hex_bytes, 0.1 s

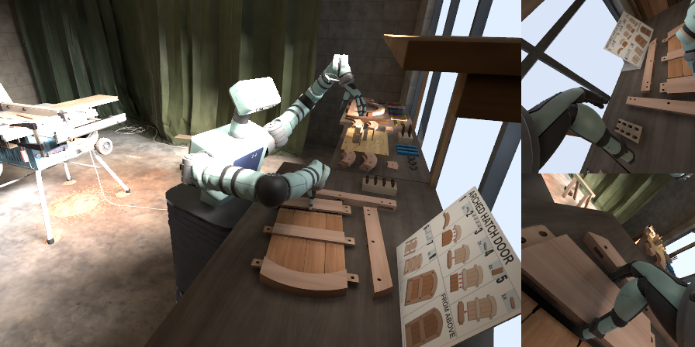R 209 614 1030, 0 100 0, 21 0 98, 78, tips 13 -14 101, 18 76 106, 3 79 106. L 383 294 1239, 0 100 0, -61 0 79, 81, tips 13 10 103, 18 -89 104, 3 -90 105. Base. Camera 641, 1 43 90, 100 -1 0

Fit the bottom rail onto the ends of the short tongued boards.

7F87F47E486980A7FF3BA7FC7CB7EF80382780180080F803800800800800800800000800800800800800800800800800800800800
